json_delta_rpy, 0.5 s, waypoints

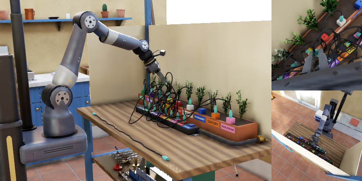R 657 53 215, 56 -10 -82, -43 -88 -19, 12. Base. Camera -290 -1504 505, 44 88 -19, 89 -45 -4

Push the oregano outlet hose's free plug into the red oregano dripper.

{"arm": {"position": {"x": 50.9, "y": -42.0, "z": -64.4}, "rotation": {"roll": -13.6, "pitch": -5.7, "yaw": 5.3}, "grip": 0.00}}
